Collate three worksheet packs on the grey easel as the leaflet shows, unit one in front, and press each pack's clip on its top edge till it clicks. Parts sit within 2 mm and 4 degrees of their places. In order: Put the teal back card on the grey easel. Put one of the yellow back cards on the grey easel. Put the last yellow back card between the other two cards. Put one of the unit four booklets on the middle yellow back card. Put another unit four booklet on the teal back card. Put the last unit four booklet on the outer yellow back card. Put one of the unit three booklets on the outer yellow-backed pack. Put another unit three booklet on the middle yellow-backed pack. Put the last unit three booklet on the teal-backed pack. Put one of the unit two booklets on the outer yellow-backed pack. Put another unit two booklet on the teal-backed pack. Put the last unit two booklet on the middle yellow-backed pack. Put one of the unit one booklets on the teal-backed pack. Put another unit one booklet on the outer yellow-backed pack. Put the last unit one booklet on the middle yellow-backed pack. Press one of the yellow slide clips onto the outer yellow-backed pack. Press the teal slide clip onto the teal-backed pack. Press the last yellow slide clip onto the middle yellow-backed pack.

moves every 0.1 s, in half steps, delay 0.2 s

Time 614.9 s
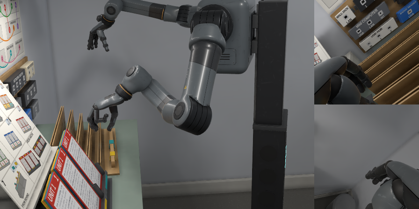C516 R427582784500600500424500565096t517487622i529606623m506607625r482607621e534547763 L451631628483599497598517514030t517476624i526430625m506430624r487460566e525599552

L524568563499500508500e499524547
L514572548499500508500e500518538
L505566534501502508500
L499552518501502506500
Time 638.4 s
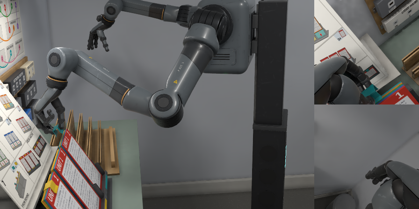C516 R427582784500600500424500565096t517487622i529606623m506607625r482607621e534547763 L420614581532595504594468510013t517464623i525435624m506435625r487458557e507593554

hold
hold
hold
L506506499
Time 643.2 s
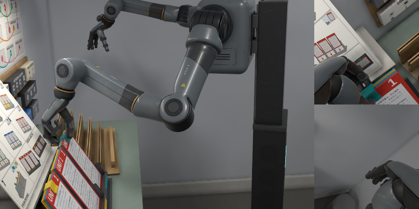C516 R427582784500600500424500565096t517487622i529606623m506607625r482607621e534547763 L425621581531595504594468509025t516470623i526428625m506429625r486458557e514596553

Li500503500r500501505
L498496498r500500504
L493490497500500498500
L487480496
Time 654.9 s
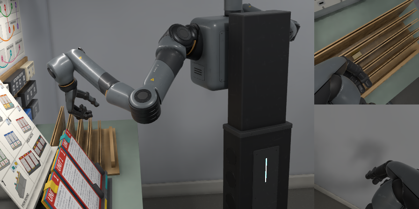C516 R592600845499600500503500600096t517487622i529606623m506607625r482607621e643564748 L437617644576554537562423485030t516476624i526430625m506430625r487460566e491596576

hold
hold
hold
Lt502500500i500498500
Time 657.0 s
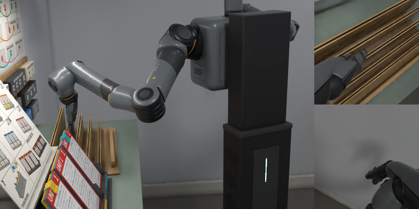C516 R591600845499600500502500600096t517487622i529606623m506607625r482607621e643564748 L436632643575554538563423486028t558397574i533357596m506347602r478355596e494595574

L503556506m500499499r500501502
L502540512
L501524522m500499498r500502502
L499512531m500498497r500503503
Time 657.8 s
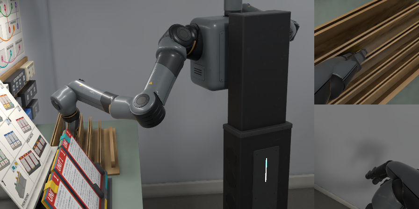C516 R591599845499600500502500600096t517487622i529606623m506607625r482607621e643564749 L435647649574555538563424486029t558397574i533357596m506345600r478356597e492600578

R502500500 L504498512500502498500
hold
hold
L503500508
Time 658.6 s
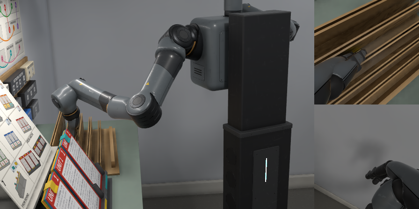C516 R591599845499600500502500600096t517487622i529606623m506607625r482607621e643564748 L434647655575554538563423487028t557396574i533357596m506347601r478356597e489601580

L493498558
L493500562500500500500t501501500r500504504
R500500500 L494498566r501505504
L492498566r500504503
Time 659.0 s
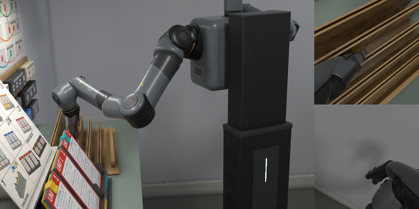C516 R591600845499600500502500600096t517487622i529606623m506607625r482607621e643564748 L432647666575554538562423486028t558397574i533357596m506347601r478356597e484603585

L494498566t499500500r500500499
L494498566t500499500
L494498566t503501500
L492498566t502500500
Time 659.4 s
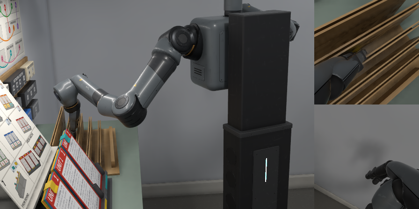C516 R591600845500600500502500600096t517487622i529606623m506607625r482607621e643564748 L430647680575554538562423486028t557397574i533357596m506347602r478357597e477605593

L492498564t500499500
L491498562
L491498562r500501502
L492500564500500502500t501501500r500500501
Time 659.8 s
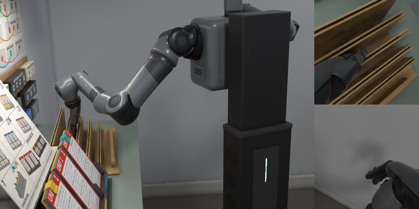C516 R591600845499600500502500600096t517487622i529606623m506607625r482607621e643564748 L429647694575554538562423486028t559397574i533357596m506347602r478356597e471606603

L491500562t500501500
L491498562t499500500
L491498562r500500499
L491500560
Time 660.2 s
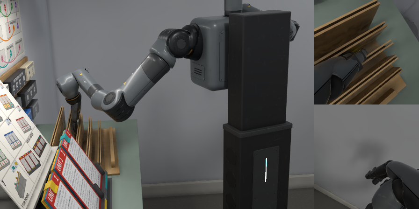C516 R591600845499600500502500600096t517487622i529606623m506607625r482607621e643564748 L427647708575554537562423486028t558397574i533357596m506347602r478356598e465607614

L492500556
L493500546
L493500535
L495498531
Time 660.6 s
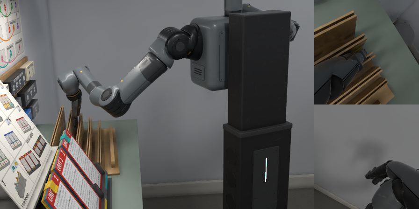C516 R591600845499600500502500600096t517487622i529606623m506607625r482607621e643564748 L425647722576554537562423486028t558397574i533357596m506348602r478356597e461606628

L496498529
L496500529m500499499
L494500527
L494500527
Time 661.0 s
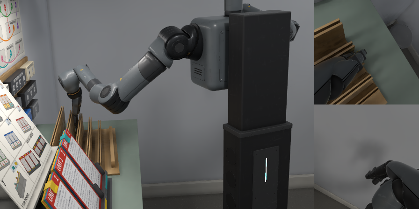C516 R591600845499600500502500600096t517487622i529606623m506607625r482607621e643564748 L424646729576554538562423486028t558397574i533357596m506347602r478356597e460605635

L496500525500498502500
L495500523
L495502521
L497504517
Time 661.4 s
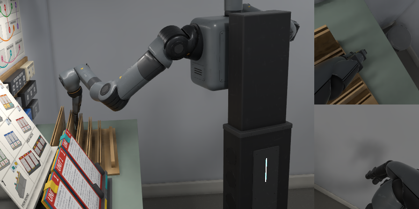C516 R591600845499600500502500600096t517487622i529606623m506607625r482607621e643564748 L423647734575554538562423486028t558397574i533357596m506347602r478356597e460604640

L496504513
hold
L498500502
hold
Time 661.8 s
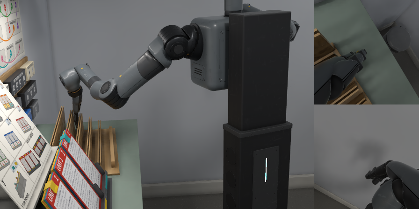C516 R591600845499600500502500600096t517487622i529606623m506607625r482607621e643564748 L423647737575554538562423487028t558397574i533357596m506348602r478356597e459604643

hold
L499494494m500499498
L502486488
L501472480
L500456476
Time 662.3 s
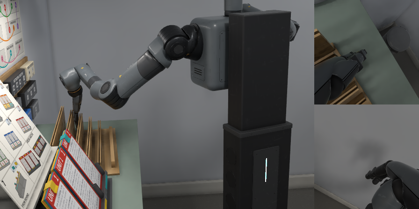C516 R591600845499600499502501600096t517487622i529606623m506607625r482607621e643564748 L423646736575554538562423486028t558397574i533357596m506348602r478356597e459604642

L501436478m500499499e486484474
L499422482
L500422484
L502430486m500498499
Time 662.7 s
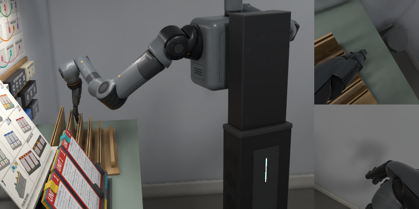C516 R591599845499600500502500600096t517487622i529606623m506607625r482607621e643564748 L424633732575554539563423486028t557397574i533357596m506348602r478356597e457602636

L502442490m500499500
L501456494
L499470496
R502500500 L502482498m500499499
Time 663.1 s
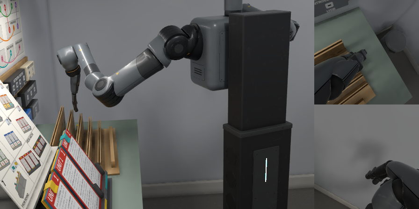C516 R591600845499600500502500600096t517487622i529606623m506607625r482607621e643564749 L424621729575554538563423486029t557397574i533357596m506346600r478356597e455599635

hold
L500496500
hold
R498500500 L500500498
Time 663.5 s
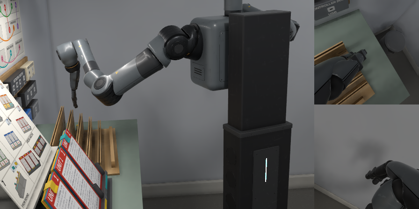C516 R591600845499600500502500600096t517487622i529606623m506607625r482607621e643564748 L424618729575554538563423486029t557397574i533357596m506345600r478356597e455598635

Lt501500500m500502501
Lt511507504i499504505m500503503r500501502
Lt523532520i498512513m500511510r503523518
Lt514562538i497527522m500525518r507573519
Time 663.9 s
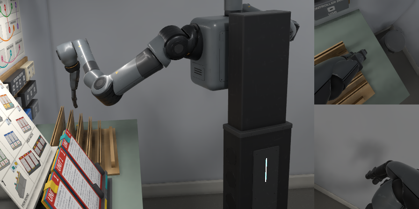C516 R591600845499600500502500600096t517487622i529606623m506607625r482607621e643564748 L424618729575554538563423486029t560398574i533358597m506347602r478356597e455598634

Lt481585546i497527520m500537520r508598484
Lt443587531m500535514r506576455
Lt448557513i499513506r502532453
Lt464532499m500509501
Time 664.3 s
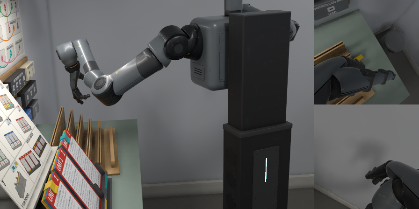C516 R591600845499600500502500600096t517487622i529606623m506607625r482607621e643564748 L424618729575554538563423486080t555481623i530386620m506384623r487455591e455598634

Lt485512497r500500492
Lr500500497
Lt497502499
Lt499498500i499507502m500503500
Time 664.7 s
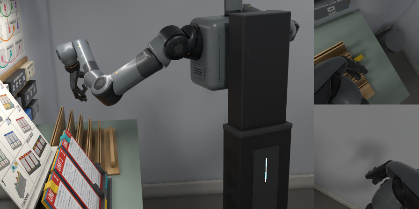C516 R591600845499600500502500600096t517487622i529606623m506607625r482607621e643564748 L424618729575554538563423486096t519512622i529393623m506393624r487460568e455598634

L498500500498500502500t499493502i499513502m500508501
L496502503497500505500t499487501i498516501m500513500
L495502505492500511500t500487501i499512500m500512500
L493504505489502518500t500490500i499511500m500511500
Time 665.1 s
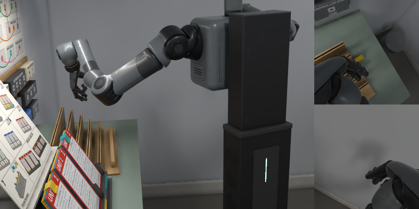C516 R591600845499600500502500600096t517487622i529606623m506607625r482607621e643564748 L423618729574555538564424487091t517508623i528403625m506398625r487460567e454598635

L489506508485502523500t500490500i499512500m500512500
L487508510482500525500t500489500i499512500m500512500
L485508510480500529500t500490500i499512500m500512500
L485508510480500529500t500491500i500505500m500512500
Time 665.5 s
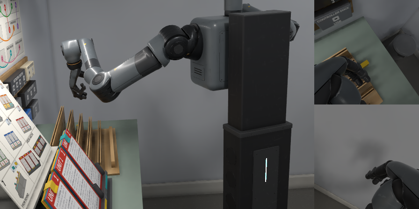C516 R591600845499600500502500600096t517487622i529606623m506607625r482607621e643564748 L421620731564571530575434495057t517492624i526421625m506416625r487460567e452594637

L487510510480500529500t500491500i500505500m500511500
L487510510478502530500t500491500i500503500m500505500
L488510512478502530500t500499500
L488510512480500529500t501488498i499508499m500507498r500500498
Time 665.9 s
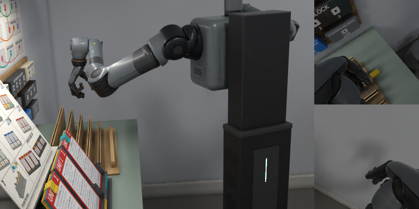C516 R591600845499600500502500600096t517487622i529606623m506607625r482607621e643564748 L417623733546587516588453503036t517481624i526428625m506429625r487460567e451591642

L487512510480500529500t500497500i500501500m500501500r500499500
L487514510481502531500t500490498i500504499m500505499r500500499
L488518512481502531500t499502500i500497500m500498501r500500501
L488522512480502529500
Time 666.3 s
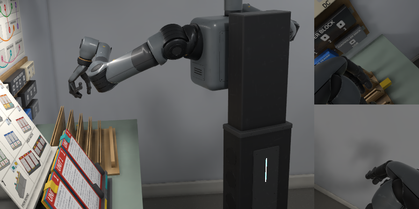C516 R591600845499600500502500600096t517487622i529606623m506607625r482607621e643564748 L413626735525597502596475508026t517474623i525432624m506432624r487459566e450589649

L488530512480500529500e505496532
L488538512480500529500
L487550510482502529500m500499500
L487566510482502527500
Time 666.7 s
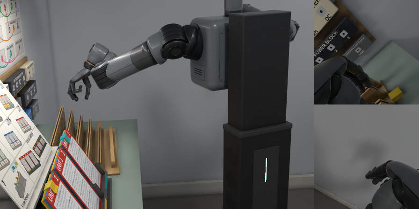C516 R591600845499600500502500600096t517487622i529606623m506607625r482607621e643564748 L410632737503599486599499510029t517476623i526430624m506431625r487460567e452588656

L488576512484500525500
L490578514487500522500
L492568515491502518500
L494554511492502513500
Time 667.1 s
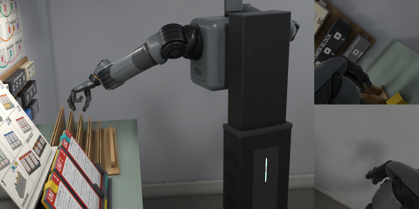C516 R591600845499600500502500600096t517487622i529606623m506607625r482607621e643564748 L407648739485595473598518509030t517476623i526430624m506430625r487460567e458593665

L495534507495502509500
L496522503497500507500
L498510502
hold
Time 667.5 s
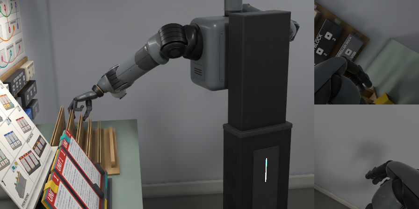C516 R591600845499600500502500600096t517487622i529606623m506607625r482607621e643564748 L405657741477592469596526507030t517476623i526430624m506430625r487460567e464595672

hold
hold
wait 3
L500502500
hold
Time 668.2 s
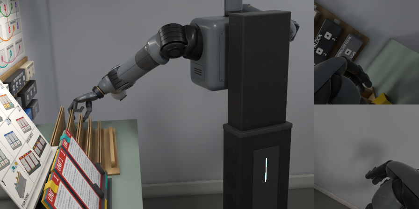C516 R591600845499600500502500600096t517487622i529606623m506607625r482607621e643564748 L405657741477592469596527507030t517476623i526430624m506430625r487460567e464595673

hold
hold
L502506502
L505514503500502500500
L505526503
